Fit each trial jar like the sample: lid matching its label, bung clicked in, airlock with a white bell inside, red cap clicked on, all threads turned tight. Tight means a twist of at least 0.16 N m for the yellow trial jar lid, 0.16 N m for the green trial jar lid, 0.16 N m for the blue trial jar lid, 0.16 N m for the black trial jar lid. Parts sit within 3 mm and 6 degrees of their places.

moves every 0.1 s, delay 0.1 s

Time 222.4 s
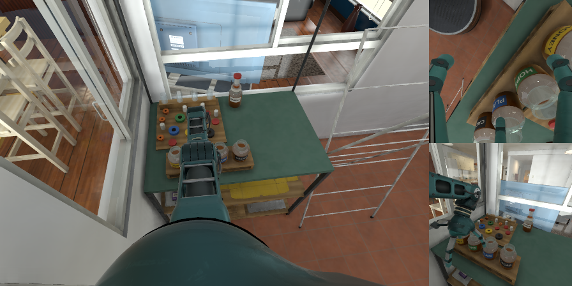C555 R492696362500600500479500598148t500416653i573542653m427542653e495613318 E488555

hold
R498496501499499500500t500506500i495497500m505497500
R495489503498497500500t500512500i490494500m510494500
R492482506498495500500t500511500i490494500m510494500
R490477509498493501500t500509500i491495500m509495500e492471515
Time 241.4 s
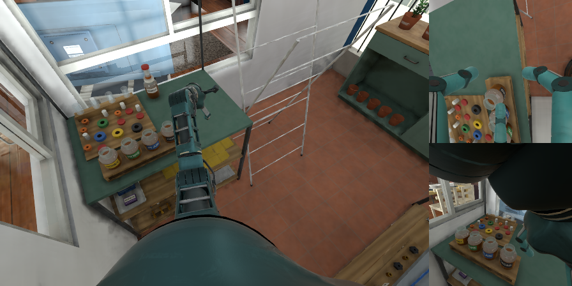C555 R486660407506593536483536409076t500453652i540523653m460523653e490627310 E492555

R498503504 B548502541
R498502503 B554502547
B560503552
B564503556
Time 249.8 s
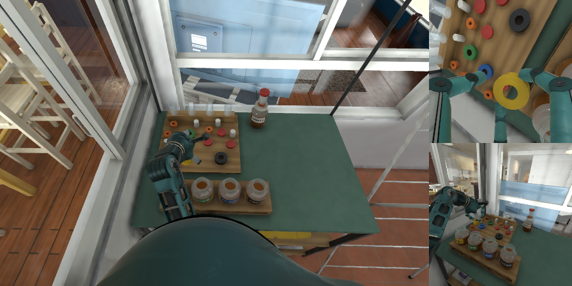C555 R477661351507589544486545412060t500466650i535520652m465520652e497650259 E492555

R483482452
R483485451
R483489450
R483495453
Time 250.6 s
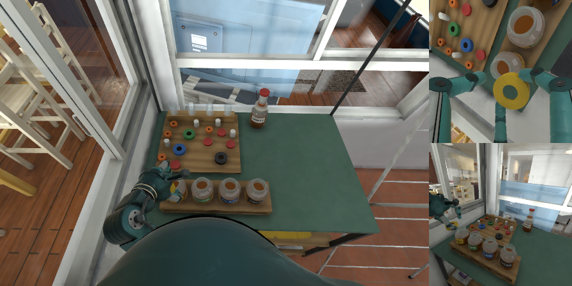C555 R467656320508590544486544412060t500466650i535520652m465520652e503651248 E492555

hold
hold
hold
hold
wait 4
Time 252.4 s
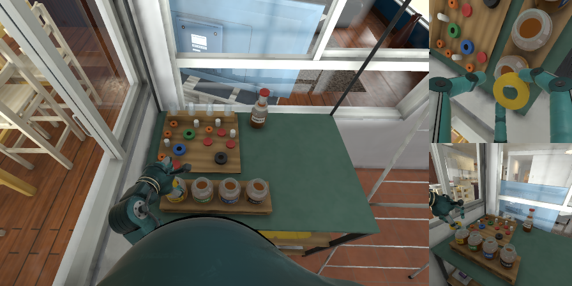C555 R468658328507590542485543411060t500466650i535520652m465520652e500651251 E492555

R502511508
R501511502500500500500
R501510499
R500508499
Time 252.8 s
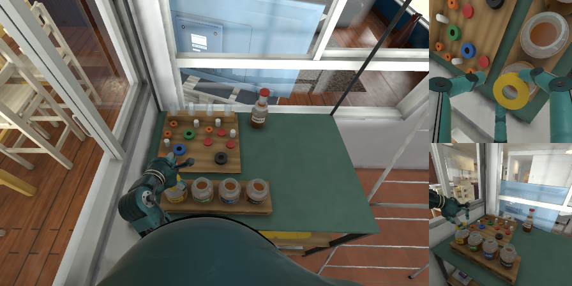C555 R469663332507591542486542410060t500466650i535520652m465520652e501651250 E492555

R500507500
R500506501
hold
R500501500
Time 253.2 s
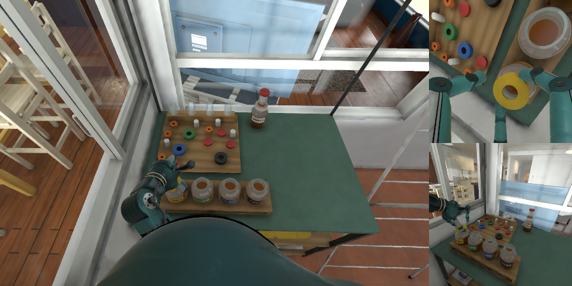C555 R469666332507591542485542411059t500466650i535520652m465520652e502651249 E492555

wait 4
Rm509495498
R500500500t500496501i495497499m505497499
Rt500490502i501501500m498501500
Rt500488502i505503501m495503501
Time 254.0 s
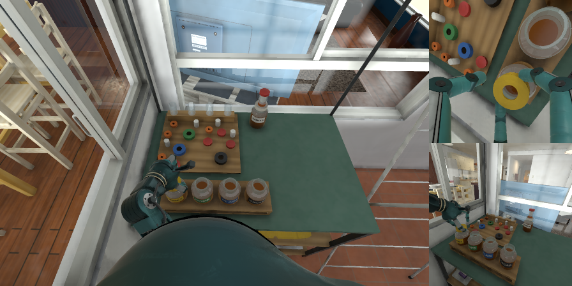C555 R469665332507591542485542411061t500464651i535520652m465520652e502651249 E492555

Ri505503500m494503500
Ri505503500m495503500
Ri502501500m498501500
hold
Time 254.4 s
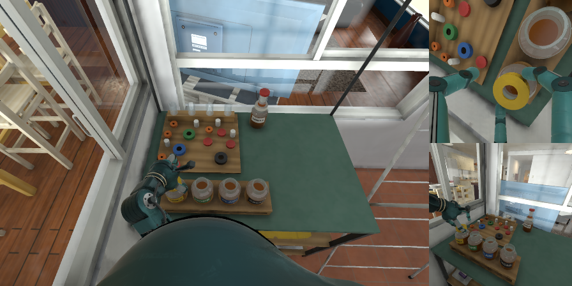C555 R469666332507591542486542411077t500454653i541524652m459524652e502651249 E492555

R500497500
R499484499501502496500
R500473499502504492500
R510479502501504491500
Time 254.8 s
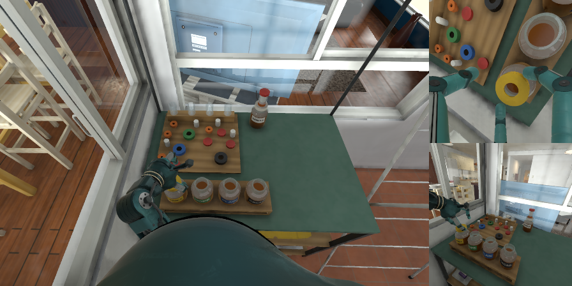C555 R469659331514589543485545412077t500454653i541524652m459523652e499651252 E492555

R522492505501504492500
R528498507501504492500
R527501506501504493500
R517506503501502496500
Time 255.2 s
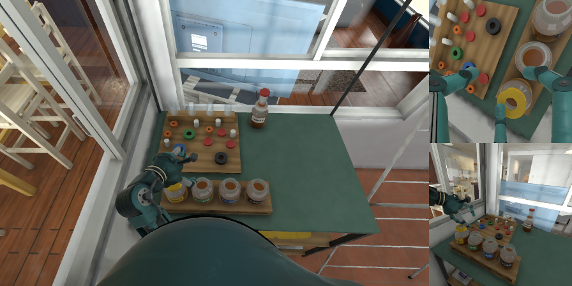C555 R480657334527586543486547413077t500454653i541524652m459523652e499651252 E492555

R506511501
R505509496
R508505491
R508504487
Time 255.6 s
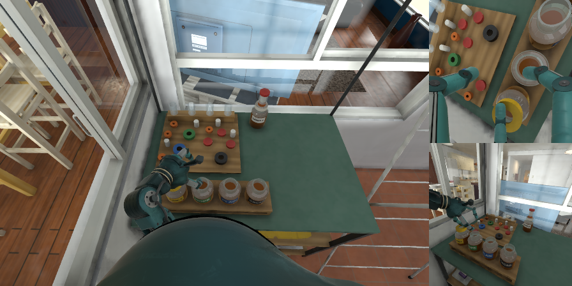C555 R483660333527586544486548414075t500454653i541524652m461522651e503651249 E492555

R505504485
R500504484m497502502
R495504485
R490504488
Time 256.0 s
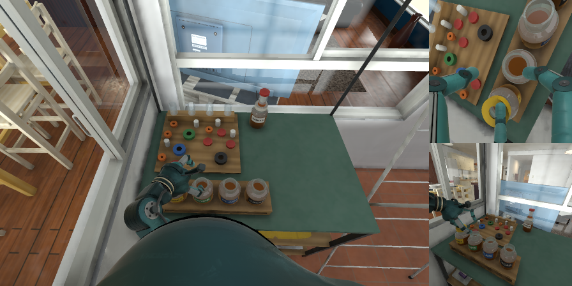C555 R483660326527586544485549414074t500454653i541524652m463521652e506651245 E492555

R487503491m494503502
R484503495m492505502
R483502500m490506502
R483502506m488507502
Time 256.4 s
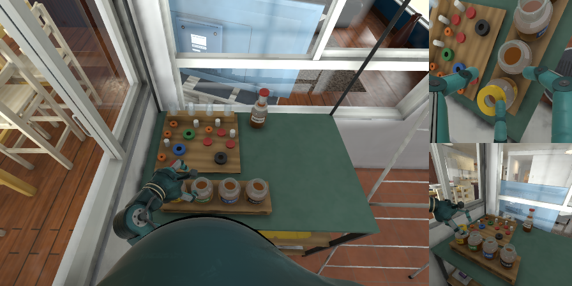C555 R477660324528586544486548414072t500454653i541524652m466520652e504651248 E492555

R485503510m487507501
R488503513m486508501
R492504516m486508501
R498504517m487508501
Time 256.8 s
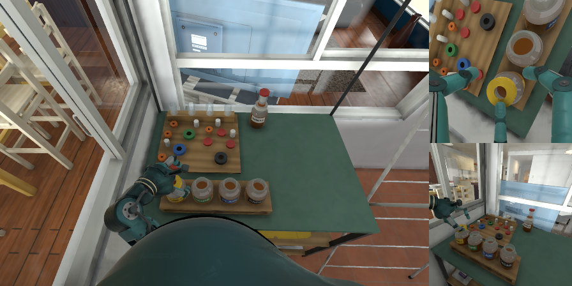C555 R472660329527586543486548414075t500454653i541524652m462522652e499651252 E492555

R502504517m487507501
R507505515
R510505513
R513505510m489506501
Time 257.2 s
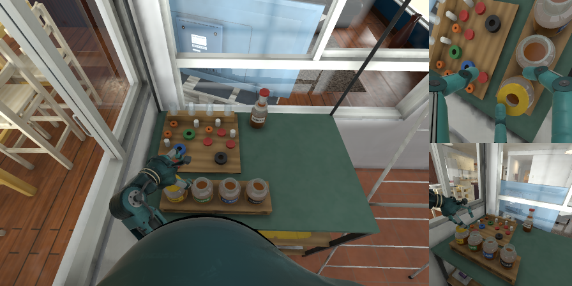C555 R475660335527586543486548413077t500454653i541524652m459524652e498651254 E492555

R515505506
R516506501500501498500
R516506496m494504502
R515507491m495503502
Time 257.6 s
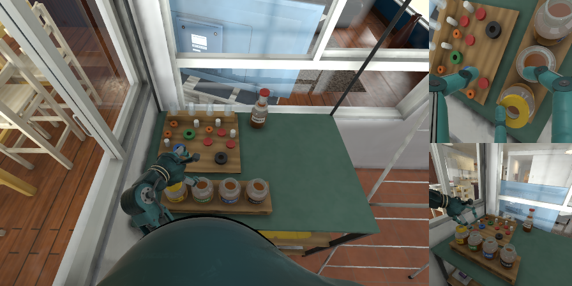C555 R481660335526586544485548414080t500454653i541524652m455526652e501651251 E492555

R512507487m496502502
R508506484m496502502
R503506484m496502502
R498506485
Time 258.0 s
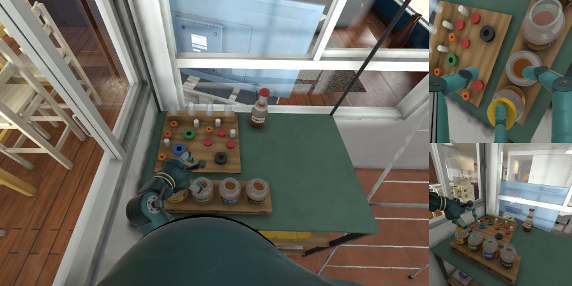C555 R484660329526586544485549414078t500454653i541524652m457525653e505651246 E492555

R495506486m497502501
R491506488m496502501
R488506490
R485505495
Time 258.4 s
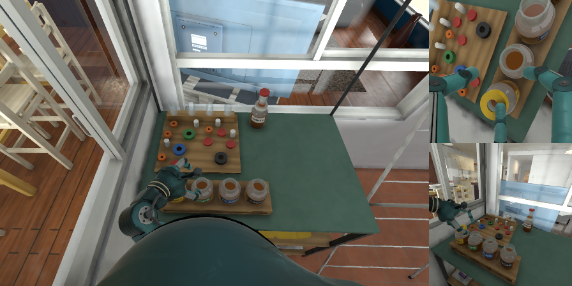C555 R480660324527586544485549414075t500454653i541524652m461522653e505651246 E492555

R484505500
R485504506m491505501
R488504510m490506501
R493504509m489506501
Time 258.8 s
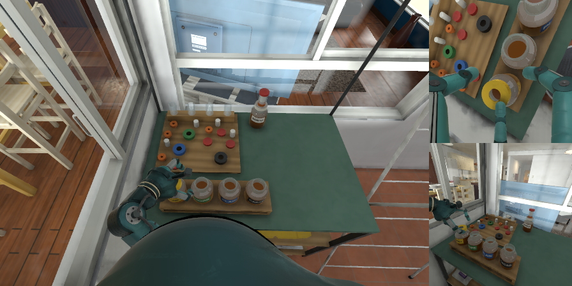C555 R474661326528586543486548414075t500454653i541524652m462522652e501651250 E492555

Rm489506501
Rm489506501
hold
R499504502m489506501
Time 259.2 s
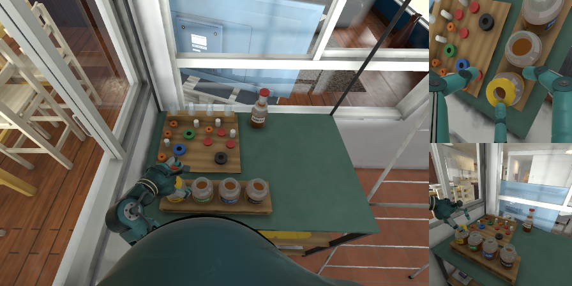C555 R473661327527586543485548414076t500454653i541524652m461523652e500651251 E492555

R497505506
R495505511
R497505514
R501506515m490506502
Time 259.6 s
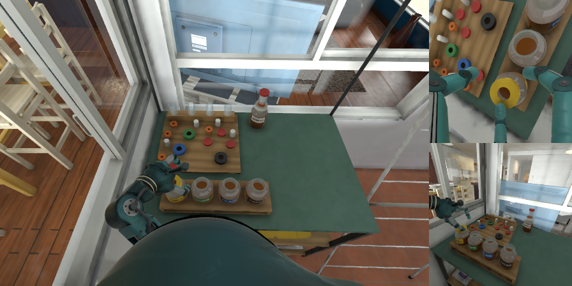C555 R472661330527586543485548414077t500454653i541524652m460523652e498651253 E492555

R505506514m490506502
R508506512
R511507510
R513508509m493504502
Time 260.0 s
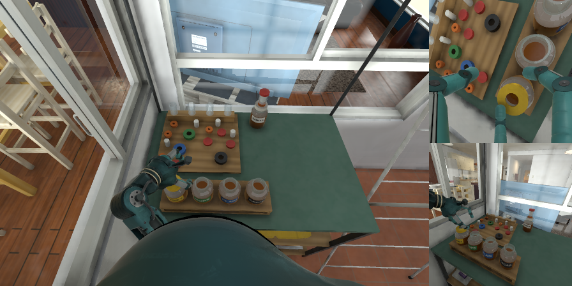C555 R475660335526586543485548413080t500454653i541524652m455526652e498651254 E492555

R515508506
R516509503m499501503
R513510502m503498503
R510510502500500495500m508495503
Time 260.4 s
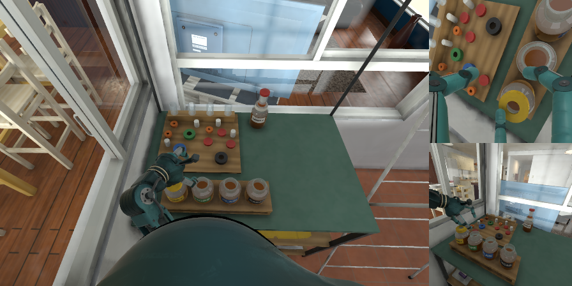C555 R478660336523587544484548414087t500454653i541524652m447531652e500651253 E492555

R509505503500495498500m512493502
R506501504501490501500m515491502
R494499500503487503500m513492500
R480500492504486505500m505497499
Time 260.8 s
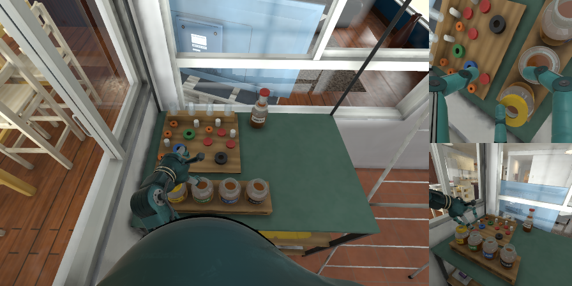C555 R478659335514587548493549413077t500454653i541524652m459523654e504651246 E492555

R473503488504486506500m501500498
R474504489503487506500
R485507494502492505500m498501499
R496511499
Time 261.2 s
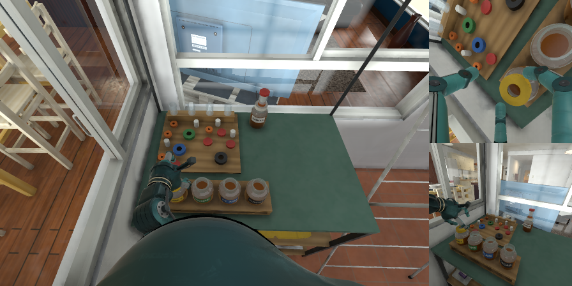C555 R468661332498585553504553415076t500454653i541524652m460523653e509650241 E492555

R500512501
R501510500
R500506500
hold
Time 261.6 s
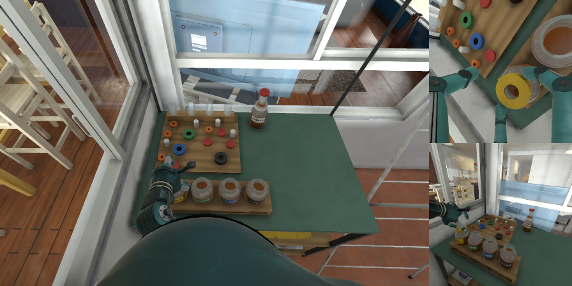C555 R468666331497585553504553415077t500454653i541524652m460523652e511650239 E492555

R500500500
hold
Rt500503500i498499500m502499500
R500501500t500508500i493496500m507496500
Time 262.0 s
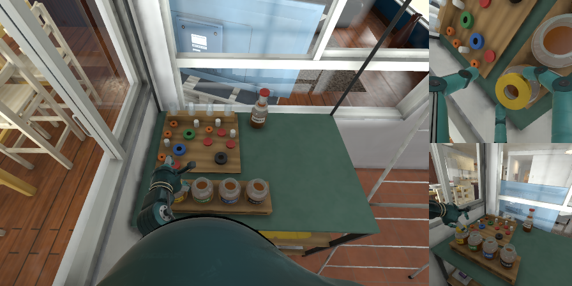C555 R468666331497585553504553415076t500454653i540523653m460523652e511650239 E492555

Rt500512500i490494500m510494500
Rt500510500i490494500m510494500
Rt500502499i496498499m504498499
Rt500504497i489494496m511494496
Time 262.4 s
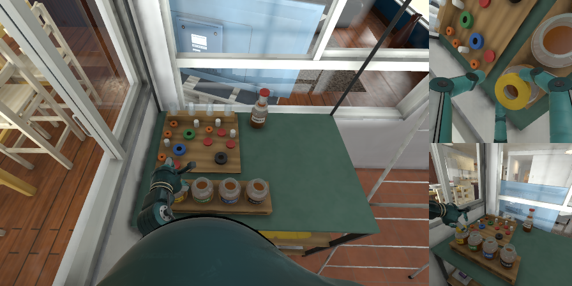C555 R468666331497585553504553415061t500465652i536521653m465520653e511650239 E492555

R500500500500501499500t500510496i481489493m518489493
R501500500500508499500t500512496i479488492m520488492
R501499500500516500500t500508498i480488493m520489493
R502499500500519500500t500502499
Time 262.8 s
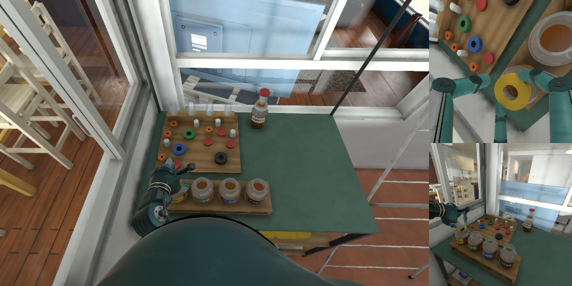C555 R469666331504585553494553415052t500476648i534520652m466520652e509650242 E492555

R502499501500519500500
R502499501500520500500
R502499502500520500500
R502499502500520500500
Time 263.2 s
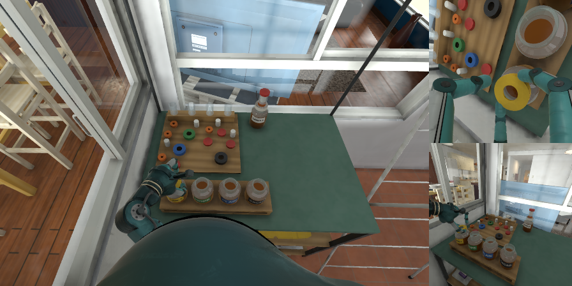C555 R470666332518585550471553421053t500476648i533519652m465520652e502651250 E492555

R502499502499518500500
R501499500499512499500
R499499499
hold
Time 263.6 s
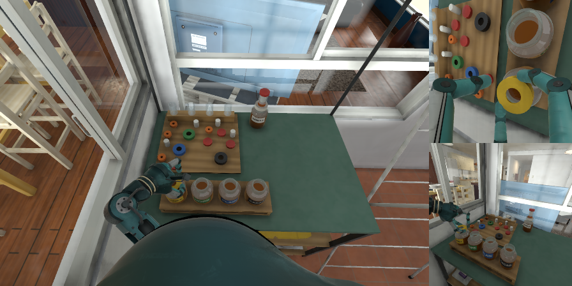C555 R471666332527585546458553427051t500476648i533519652m465520652e496650253 E492555

hold
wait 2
R499498498t500496501i486492495m516491495
Rt500486504i498499499m504497500
R499498499t500477504i509505500m494504500
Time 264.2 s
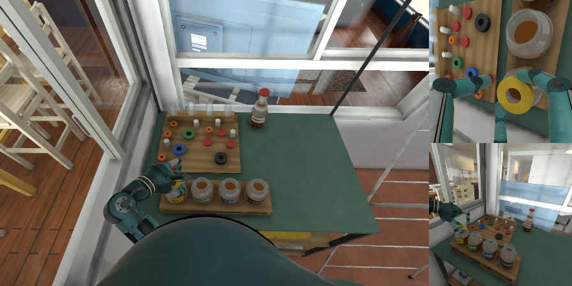C555 R471666332527585546458553427053t500473648i533519652m465520652e496650253 E492555

Rt500479503i511506500m491505501
Ri511507500m490506500
R499500499i506504500m494503500
Rt500498500i502501500m498501500
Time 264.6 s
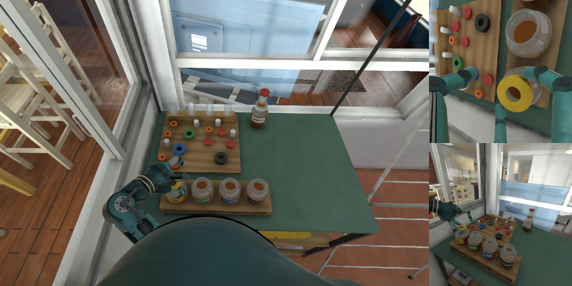C555 R471666332527585546457553427083t500451652i543525652m456525652e496650254 E492555

hold
hold
R499500499500492500500t500503500i498499500m502499500
R498500498500485500500t500502500i497498500m503498500
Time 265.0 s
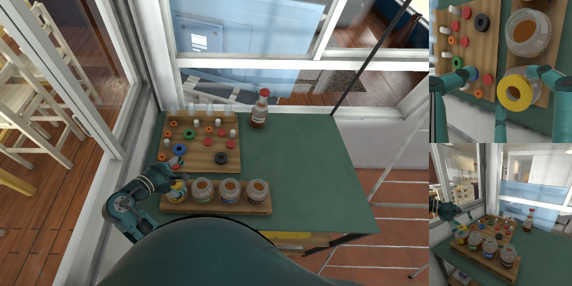C555 R471666332527585546459553426085t500450652i544526652m456526652e497650253 E492555

R498500498500482501500t500508499i490494499m510494499
R499500499500481501500t500502500i497498500m503498500
R499500500500481500500t500507499i492496499m508496499
R499500500500481500500t500498501i502501501m498501501
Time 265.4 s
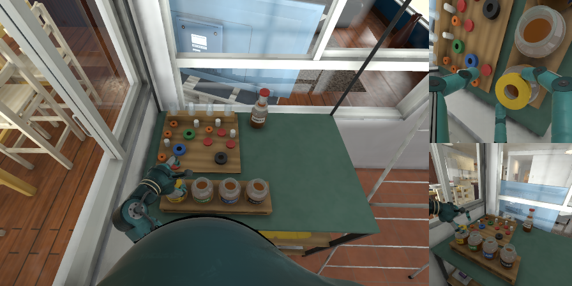C555 R469666331513585551480552417072t500455652i538522652m462522652e505651246 E492555

R499500500500481500500
R499500500500482500500i504502501m496502501
R499500500501489501500i502501500m498501500
R500499500501496501500
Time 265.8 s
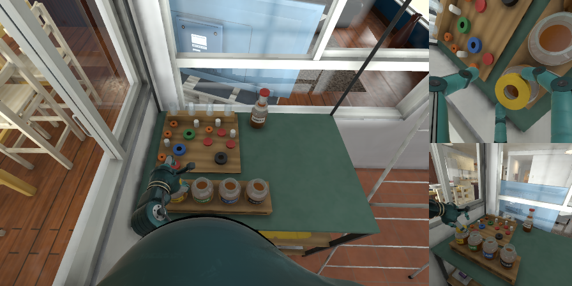C555 R468666332499585552503552415076t500454653i540523653m460523653e510650240 E492555

R500500500
hold
Rt500503500i497498500m503498500
R500501500t500509500i492496500m508496500
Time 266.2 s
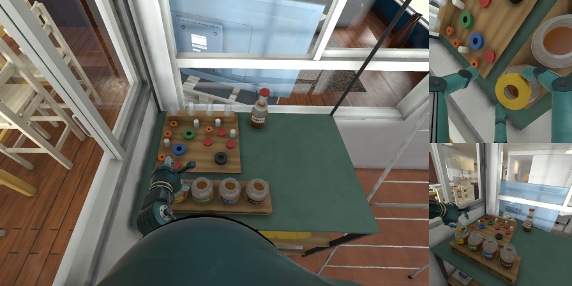C555 R468666331497585553504553415076t500454653i540523653m460523653e511650239 E492555

R500502500t500512500i489494500m511494500
Rt500502499i498499499m502499499
Rt500504499i492495498m508496498
Rt500508497i484491495m515491495
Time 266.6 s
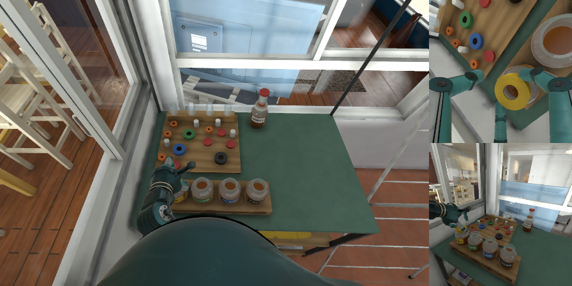C555 R468666332498585553504553415064t500462652i536521653m464521653e510650240 E492555

R500501500500502500500t500514496i479488493m521488493
R500500500500509500500t500511496i479488493
R500500500500516500500
R500500500500519500500t500501500
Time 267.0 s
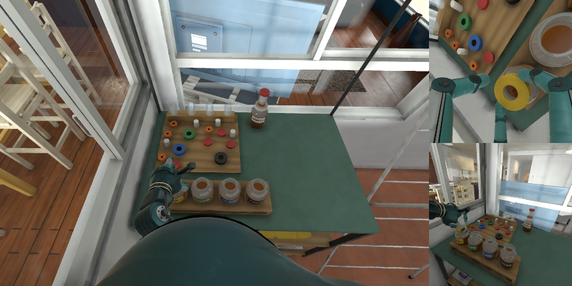C555 R468666332502585553497553415054t500475648i534519652m465520652e508650243 E492555

R500500500500520500500
R500499498500521500500
R500499498499521500500
R500499499499520500500
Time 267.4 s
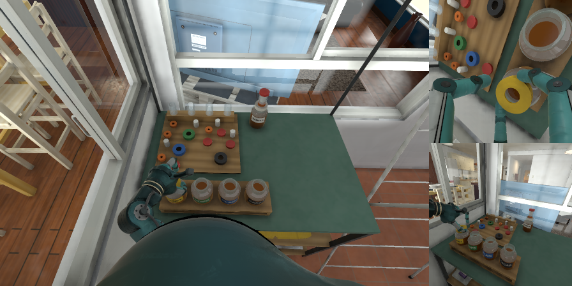C555 R470666332517585550474553419053t500475649i533519652m464521652e501651249 E492555

R501499501500519500500
R500500500500513501500
R498499499
hold
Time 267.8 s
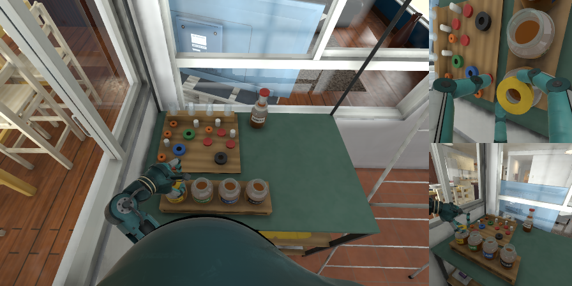C555 R471666332526585546458553426052t500475649i532518652m465520652e496650253 E492555

hold
hold
hold
R497498498t500497501i487492495m517490495
Rt500486503i498499499m505497499
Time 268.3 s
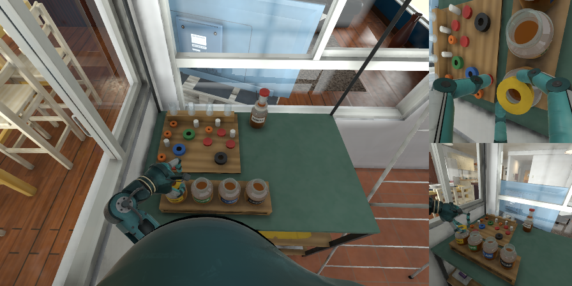C555 R471666332527585546458553426052t500474649i532518652m465520652e496650253 E492555

Rt500477504i509505500m494503501
Rt500479503i512507500m491505501
Rt500487501i512507500m490506500
Rm494503500
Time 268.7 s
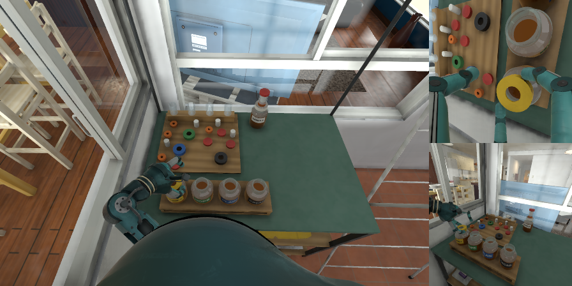C555 R471666332527585546457553427081t500451653i542524653m458524653e496650254 E492555

R501500501i502501500m498501500
hold
hold
R500488499
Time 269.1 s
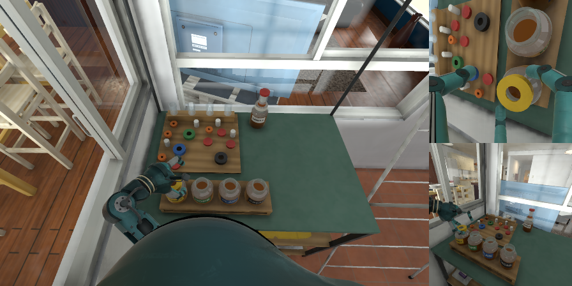C555 R471666332527585546457553427086t500449653i545526653m456526653e495650254 E492555

R499478502
R497480516499498500500
R495489531499496500500
R494502543499494500500
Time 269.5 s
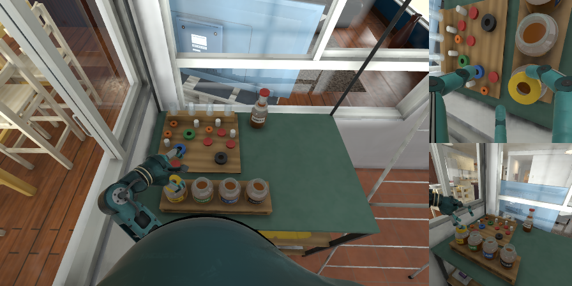C555 R469658339525585546459552425086t500449653i545526653m456526653e490649260 E492555

R493514549499493500500
R492523549499492501500
R492527547500491501500
R494531544500491501500
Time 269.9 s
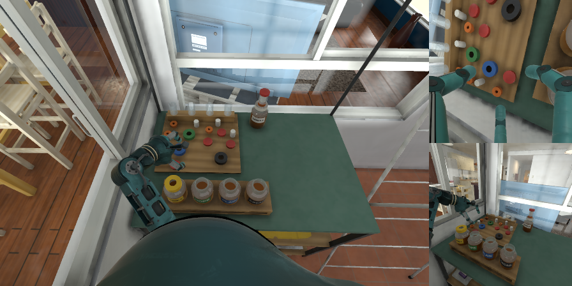C555 R466667360520587546468550420086t500449653i544526653m456526653e487647269 E492555

R494534543500492501500
R495537541499492501500
R497538537499492501500
R499532527500494501500
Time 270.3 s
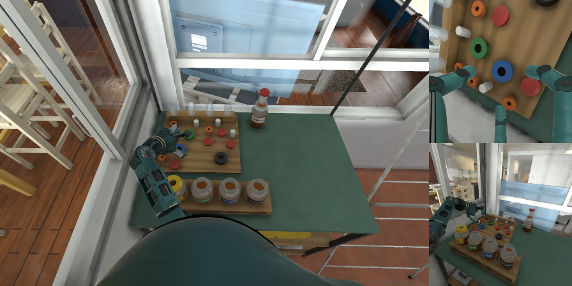C555 R464683378514588546477548415086t500449653i544526653m456526653e485643279 E492555

R500523517500496501500
R500513507
hold
hold
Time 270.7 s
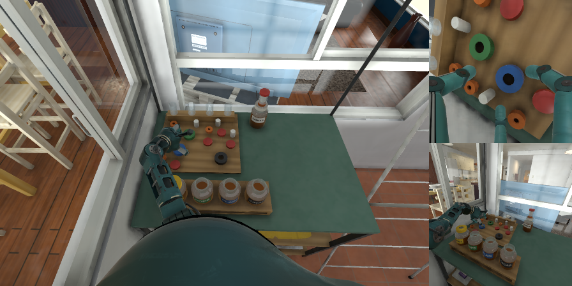C555 R464689383512588546480548415086t500449653i544526653m456526653e484641283 E492555

R500500500
R500502501t500503500i498499500m502499500
R501510506501500500500t500502500
R502518511t500508499i490494499m510494499
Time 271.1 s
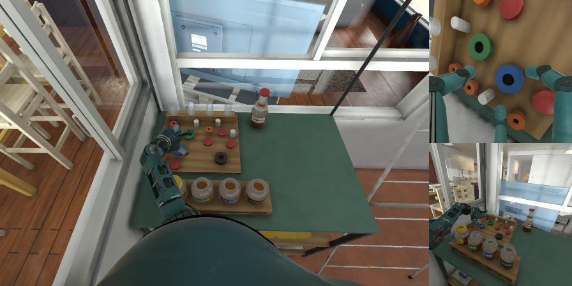C555 R464691384512587547480548415083t500451653i543525653m457525653e484641284 E492555

R502519511t500502500i497498500m503498500
R502516509t500507499i492495499m508495499
R501509505t500498500i502501500m498501500
hold
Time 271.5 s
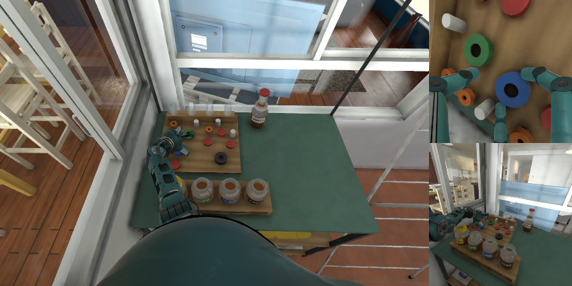C555 R464698387512587547480549415069t500457652i537521652m463521652e483638288 E492555

Rm496502500
hold
Rt500503500i498499500m503499500
R501501500t500509500i492496500m508495500
Rt500501500i498499500m502499500
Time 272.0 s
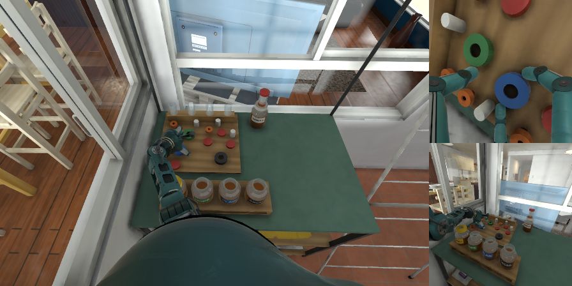C555 R464698388512587547480549415074t500455652i539523652m461523652e483638288 E492555

Rt500504499i494496499m506497499
Rt500506499i490494498m509495498
Rt500508498i489493497m511494497
R500500501t500506499
